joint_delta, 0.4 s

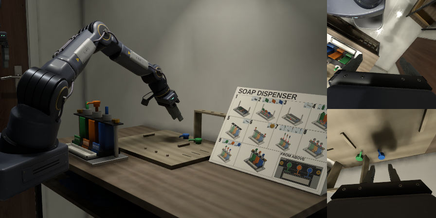R joints -13 66 -48 58 8 33 29, 719 -361 896, 43 -34 -84, 62 79 -1, 38. L joints -25 -8 -8 110 -20 84 20, 311 231 1123, 0 0 -100, 0 100 0, 110. Torso joints 519. Base. Camera -790 -903 1192, 92 37 -16, 37 -93 0

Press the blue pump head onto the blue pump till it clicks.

R548565508443506465514500 B500500500
